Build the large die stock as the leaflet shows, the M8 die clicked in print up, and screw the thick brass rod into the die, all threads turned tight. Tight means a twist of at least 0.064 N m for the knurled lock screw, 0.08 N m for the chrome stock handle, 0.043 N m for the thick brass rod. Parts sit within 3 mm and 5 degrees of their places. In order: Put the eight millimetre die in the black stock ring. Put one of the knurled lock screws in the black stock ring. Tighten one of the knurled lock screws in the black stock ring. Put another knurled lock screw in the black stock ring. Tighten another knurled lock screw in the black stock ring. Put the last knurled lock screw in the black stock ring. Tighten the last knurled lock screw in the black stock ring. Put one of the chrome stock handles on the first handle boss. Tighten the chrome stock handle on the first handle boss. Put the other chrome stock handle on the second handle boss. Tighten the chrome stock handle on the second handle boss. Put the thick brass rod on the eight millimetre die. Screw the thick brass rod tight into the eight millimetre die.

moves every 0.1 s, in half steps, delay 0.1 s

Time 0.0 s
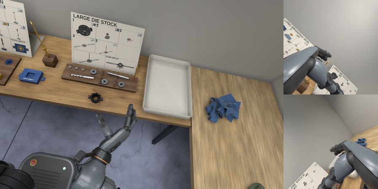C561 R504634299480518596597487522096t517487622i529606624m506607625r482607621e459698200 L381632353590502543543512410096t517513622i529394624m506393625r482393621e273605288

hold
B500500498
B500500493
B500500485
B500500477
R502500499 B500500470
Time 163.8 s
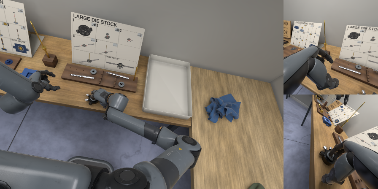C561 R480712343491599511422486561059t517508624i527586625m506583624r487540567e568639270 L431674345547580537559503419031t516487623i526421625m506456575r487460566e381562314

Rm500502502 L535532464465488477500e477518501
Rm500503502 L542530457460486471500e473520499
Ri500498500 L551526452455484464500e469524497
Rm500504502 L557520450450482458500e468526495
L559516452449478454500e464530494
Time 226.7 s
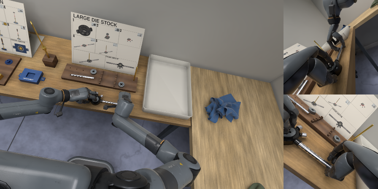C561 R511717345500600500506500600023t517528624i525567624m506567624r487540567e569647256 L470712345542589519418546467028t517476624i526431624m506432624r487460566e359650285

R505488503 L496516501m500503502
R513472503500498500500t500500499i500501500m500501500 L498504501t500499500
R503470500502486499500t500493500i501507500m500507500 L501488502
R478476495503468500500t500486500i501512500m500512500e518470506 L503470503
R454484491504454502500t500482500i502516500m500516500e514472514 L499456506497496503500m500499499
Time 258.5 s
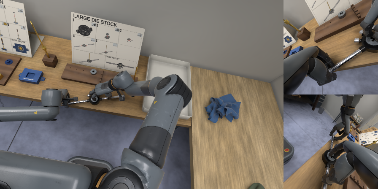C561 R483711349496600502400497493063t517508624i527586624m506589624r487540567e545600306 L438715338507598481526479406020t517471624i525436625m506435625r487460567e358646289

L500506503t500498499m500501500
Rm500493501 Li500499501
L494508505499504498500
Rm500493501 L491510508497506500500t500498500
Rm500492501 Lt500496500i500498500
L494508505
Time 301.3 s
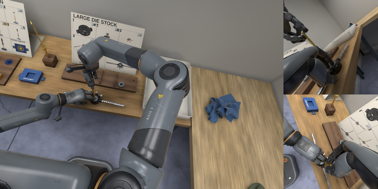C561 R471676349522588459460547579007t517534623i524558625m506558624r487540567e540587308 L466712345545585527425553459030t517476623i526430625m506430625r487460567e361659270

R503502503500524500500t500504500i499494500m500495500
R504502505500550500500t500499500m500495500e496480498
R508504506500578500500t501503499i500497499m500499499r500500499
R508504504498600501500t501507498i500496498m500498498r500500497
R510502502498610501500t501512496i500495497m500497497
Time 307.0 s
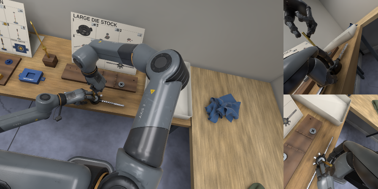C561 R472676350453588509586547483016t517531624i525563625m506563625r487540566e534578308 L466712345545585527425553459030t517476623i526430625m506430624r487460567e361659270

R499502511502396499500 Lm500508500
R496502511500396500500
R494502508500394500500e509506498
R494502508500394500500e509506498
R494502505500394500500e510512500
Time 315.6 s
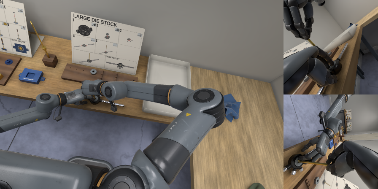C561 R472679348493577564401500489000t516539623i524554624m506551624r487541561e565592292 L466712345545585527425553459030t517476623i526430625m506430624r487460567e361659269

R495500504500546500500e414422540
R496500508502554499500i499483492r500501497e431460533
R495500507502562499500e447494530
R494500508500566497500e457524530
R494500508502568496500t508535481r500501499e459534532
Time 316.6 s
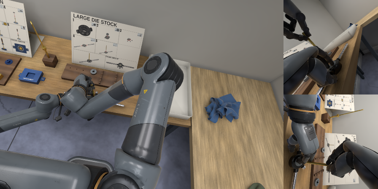C561 R471679349552577536443500582000t515538623i524551623m506552625r486542557e533583310 L466712345545585527425553459030t517476623i526430625m506429624r487460567e361659270

R499500508500538497500
R501500507502530499500
R501500504502516499500
hold
hold
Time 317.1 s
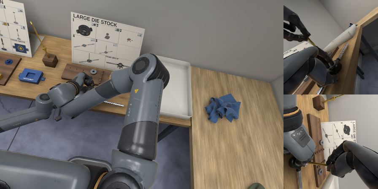C561 R470679349560577522467500594000t514538623i524551623m506552625r486542557e525589312 L466712345545585527425553459030t517476623i526430625m506429624r487460567e361659270

Rt506525489i499490495m500486492
Rt502508498i500497499m500496498
Rt500499500i500501500m500501500
Rt500499500i500502500m500501500
Rt500499499i500502500m500501499 Lm500508500
Rt500499499i500503500m500502499
Rt501495499i501507500m500508499r500499502
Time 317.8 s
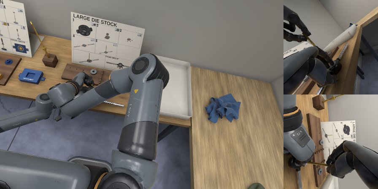C561 R470679349561576522467500594002t514535623i524553623m506555625r486542557e525589312 L466712345545585527425553459030t517476623i526430625m506429624r487460567e361659270

Rt502490500i501514501m500513499r500499505
Rt502492501i501515501m500510500r500499505
Rt502496501i501507501m500504500r500499506
R500502503500498500500t501500501i500500501r500499505
R501502502500484500500r500499504
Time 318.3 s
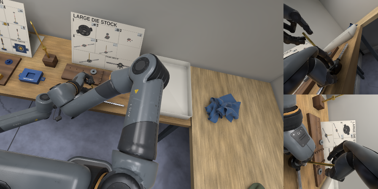C561 R471679349561576522467500594024t516527623i525568624m506566624r487541563e525589312 L466712345545585527425553459030t517476623i526430625m506430625r487460567e361659270

R503502500498468501500 Lm500508499
R504502499498458501500r500500501e537472488
R506502498500450500500
R506500498500440500500
R506502498498432501500e567476471
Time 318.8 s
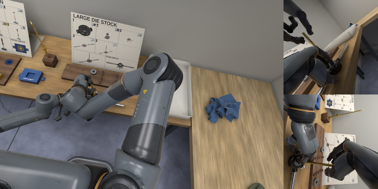C561 R471679348549576543435500576021t516528624i525565625m506566624r487540566e532584310 L466712345545585527425553460030t517476623i526430625m506430625r487460567e361659270

R509502498498426501500e589496460
R510502500498424501500e600512451
R511502501498426501500
R510502502500430500500
R510504502500438500500
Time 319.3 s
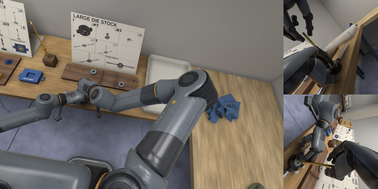C561 R471678348511576564401500517021t516528624i525565625m506566624r487540566e554583299 L466712345545585527425553459030t517476623i526430625m506430624r487460567e361659270

R509506505497448500500
R509504505497456500500
R508502506498464501500
R506502508498480501500
hold
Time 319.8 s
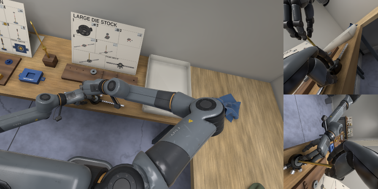C561 R472679348484577562403501474021t516528624i525565625m506566624r487540566e569598288 L466712345545585527425553459030t517476623i526430625m506430624r487460567e361659270

hold
R500502503
hold
hold
hold
R501502502501500502500t501503500i500496500m500498500
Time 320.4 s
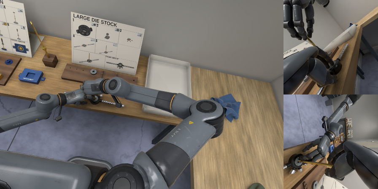C561 R472679348483577562404501473021t516528624i525565625m506566624r487540566e570600287 L466712345545585527425553459030t517476623i526430625m506430624r487460567e361659270

Rt501505500i499494500m500496500
Ri499494500m500496500
R501502504t500505500i499494499m500496500
Rt500504500i499494499m500496500
Rt500504500i499494500m500496500
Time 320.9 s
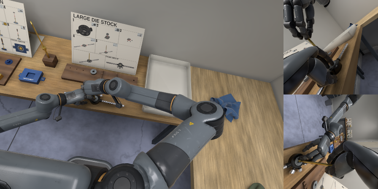C561 R473679348483576562404500473009t517533624i524558625m506561624r487540566e570601287 L466712345545585527425553459030t517476623i526430625m506430624r487460567e361659270

Rt500505500m500495500
Rt500505500i500501500m500495500
Rt500500499m500495500
Rt500499499m500498500
Rt501515495i499489497m500495497r500500499 Lm500508500
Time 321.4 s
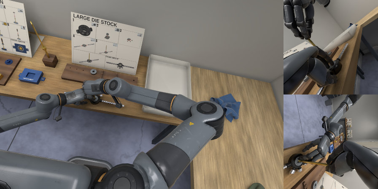C561 R473679348483576562404500473003t517536624i524557625m506555625r487540566e570601287 L466712345545585527425553459030t517476623i526430625m506430624r487460567e361659270

Rt503526490i499483494m500490494r500500497
R500502503500502500500t503528488i499483494m500489493
R497502503500514500500r500500497
R494502502500526500500i499484493m500488493r500500497
R493500504500534500500t505529487i499483493e458422540
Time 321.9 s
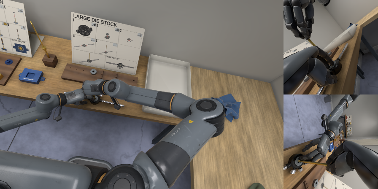C561 R472679348487576564402500480000t516539623i524554625m506554624r487540563e569599288 L466712345545585527425553459030t517476623i526430625m506430625r487460567e361659270

R493500504500540500500t506532484i499482492m500486492r500500497e440414547
R491500505500548500500t506536481i498481491m500484491r500500497 Lm500507499
R492498506500556500500t507537480
R492498509500562500500r500501498e438480538
R492498509502566499500i499484492r500501498
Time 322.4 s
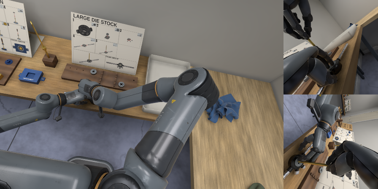C561 R471679348515577562403499524000t515538623i524550624m506554624r487540559e553581299 L466712345545585527425553459030t517476623i526430625m506430625r487460567e361659270

R495500509500568497500
R496500511502568499500
R496500511502564499500t509538479i499486493m500484490r500501499e435518531
R497500513502558499500
R499500511502552499500
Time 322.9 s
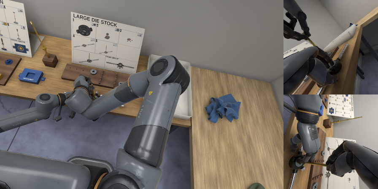C561 R470679348548577542434499575000t516540623i524550624m506556625r487542557e537584308 L466712345545585527425553459031t517476623i526430625m506429625r487460567e361659270

R500500510500546497500t507533481i499485492m500481488r500501500
R502500512500540497500t506532483i499483491m500480488
R502502512502532499500e471514509 Lm500509499
R505502509502520499500
hold
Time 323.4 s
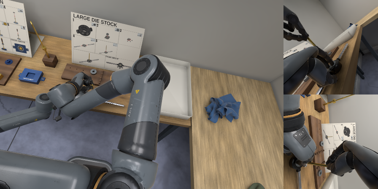C561 R469679348560577523465500594000t516543622i524550624m506556625r486543556e526589312 L466712345545585527425553460031t517476623i526430625m506429625r487460567e361659270

hold
Rt505524488i499487494m500484491 Lm500510499
Rt502509497i500495498m500494497
Rt500499500i500501500m500501500
Rt500499500i500501500m500501500
Rt500499500i500502500m500501500 Lm500510498
Rt499498500i500502500m500502500
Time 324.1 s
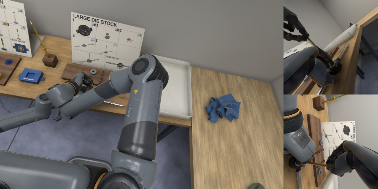C561 R470678348561576522467500594000t517541623i524552624m506558625r486543556e525590312 L466712345545585527425553460031t517476623i526430625m506429625r487460567e361659270

Rt499495500i501507500m500505499r500499502
Rt499487500i501514501m500510499r500499505
Rt499485500i502516500m500507499r500497507
Rt500489500i501510500m500504500r500498507
Rt500497500i500503500r500499505
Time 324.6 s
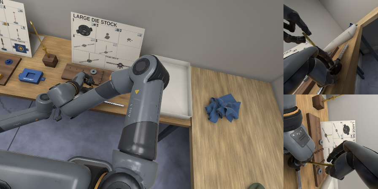C561 R471679349561576522467499594020t516529623i525565625m506567624r487541561e525590312 L466712345545585527425553460030t517476623i526430625m506430624r487460567e361659270

Rr500500503
R500498503t500498500i500502500m500504500
R501480502t500492501i501508500m500509500r500500501
R503460503500500503500t500491501i501509500m500510500 L497522497m500509499
R511456501502500506500 L500514497
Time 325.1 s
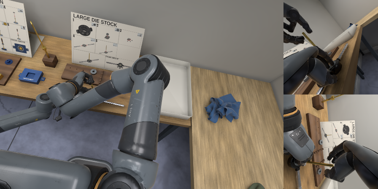C561 R471677349561576522467500594031t516523623i526571624m506571625r487540566e526589312 L466712345545585527425553459030t517476623i526430625m506430624r487460567e361659270

R530464499506500513500 L500502497
R564476496515498531500i500501500e596476462 L495490494
R598486490523498546500 L487478490t500503500i500497500m500505499
R615492483526498556500 L475462489501496502500t500508500i501493500m500493500
R620496479528500560500 L463454489500490500500m500486501
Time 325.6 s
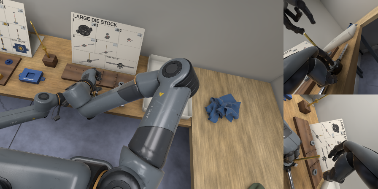C561 R483668349542585531468482593045t516516624i526577625m506578625r487540567e548583303 L464710344544586526424551458027t517477623i526429625m506438624r487460567e357655272

R617498479527500558500 L444448502500474497500t500505500m500487501
R610500482526498554500 L432442518502458496500
R585504484520498540500 L425442525503452495500m500497500
R559506490512498527500 L425442528503450495500e474476456
R529504497506498513500 L425442528502450496500e476474468
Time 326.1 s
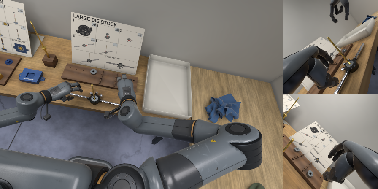C561 R511667344498585552485448584045t516516624i526577625m506578625r487540567e582589264 L449694346537585538440553440045t517484623i526423625m506423625r487460567e347647262

R508504501501500504500 L430444529502452496500e483480473
L447460523503462497500e490490482
L463472515504474499500
L482486507502486499500
hold
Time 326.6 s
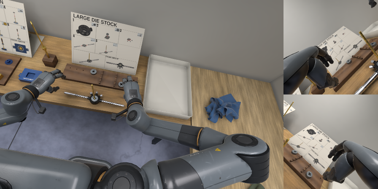C561 R514667344492584554488445583045t516516624i526577625m506578625r487540567e583589260 L431682353523583551469556423045t517484623i526423625m506423625r487460567e342642256

hold
hold
hold
hold
hold
hold
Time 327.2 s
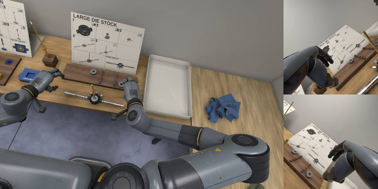C561 R514667344492584554488445583045t516516624i526577625m506578625r487540567e583589260 L431681353522583551471556422045t517484623i526423625m506423625r487460567e342642256

R499500498 L500498497
hold
hold
R502500499
hold
hold
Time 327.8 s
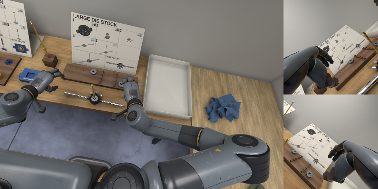C561 R514667343492584554488445583045t516516624i526577625m506578625r487540567e583589260 L431681353522583551471556422045t517484623i526423625m506423625r487460567e342642256

hold
hold
hold
hold
hold
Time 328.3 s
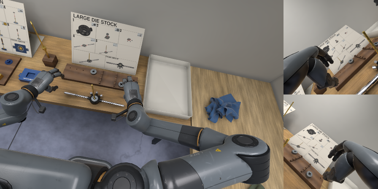C561 R514667343492584554488445583045t516516624i526577625m506578625r487540567e583589259 L431681353522583551471556422045t517484623i526423625m506423625r487460567e342642256

hold
hold
hold
hold
hold
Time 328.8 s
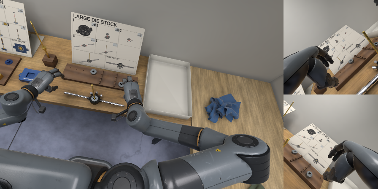C561 R514667343492584554488445583045t516516624i526577625m506578625r487540567e583589259 L431681353522583551471556422045t517484623i526423625m506423625r487460567e342642256

done
